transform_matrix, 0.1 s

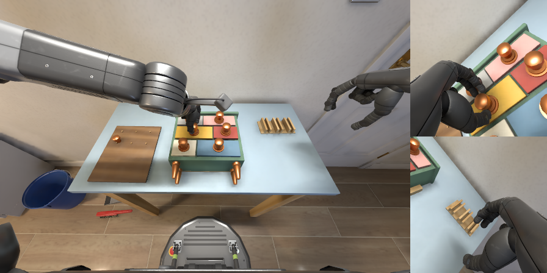R 381 -344 229, 0 0 -100, 94 33 0, 55, tips 15 12 125, 24 81 125, 6 82 125, -10 40 66, -22 39 59. L 430 39 135, -1 0 -100, -99 14 0, 30, tips 15 -24 124, 24 -69 125, 6 -69 125, -10 -40 65, -21 -40 59. Base. Head 0 46. Camera 133 0 468, 60 0 -80, 0 -100 0
right matrix: -0.331 0.943 -0.004 0.381 0.943 0.331 -0.003 -0.344 -0.002 -0.004 -1.000 0.229; gripper: 0.055; thumb: 0.015 0.012 0.125; index: 0.024 0.081 0.125; middle: 0.006 0.082 0.125; ring: -0.010 0.040 0.066; little: -0.022 0.039 0.059
left matrix: -0.142 -0.990 -0.005 0.430 -0.990 0.142 -0.001 0.039 0.002 0.005 -1.000 0.135; gripper: 0.030; thumb: 0.015 -0.024 0.124; index: 0.024 -0.069 0.125; middle: 0.006 -0.069 0.125; ring: -0.010 -0.040 0.065; little: -0.021 -0.040 0.059
base: 0.000 0.000 0.000
head: 0.001 0.800

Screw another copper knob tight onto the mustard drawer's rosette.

right matrix: -0.331 0.944 -0.003 0.381 0.944 0.331 -0.002 -0.345 -0.001 -0.004 -1.000 0.229; thumb: 0.015 0.011 0.125; little: -0.021 0.039 0.059
left matrix: 0.364 -0.931 -0.001 0.430 -0.931 -0.364 -0.001 0.037 0.000 0.001 -1.000 0.136; middle: 0.006 -0.068 0.125; ring: -0.010 -0.041 0.065
